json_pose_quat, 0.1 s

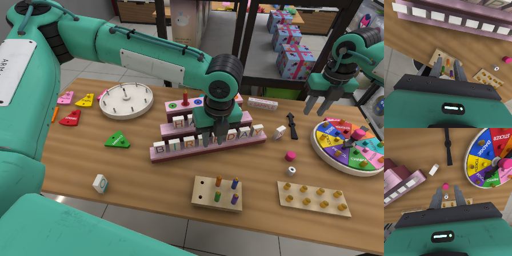R 670 -210 981, 0 -1 -100, 16 -99 1, 30. L 459 70 973, 2 3 -100, 51 -86 -1, 30. Base. Camera 131 24 1388, 64 21 -74, 31 -95 0
{"right": {"position": [0.670, -0.210, 0.981], "rotation": [0.004, 0.997, 0.080, -0.001], "gripper": 0.030}, "left": {"position": [0.459, 0.070, 0.973], "rotation": [0.009, -0.965, -0.262, -0.014], "gripper": 0.030}, "base": [0.000, 0.000, 0.000]}

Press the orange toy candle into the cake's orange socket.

{"left": {"position": [0.426, 0.040, 0.944], "rotation": [0.005, -0.966, -0.257, -0.009]}}
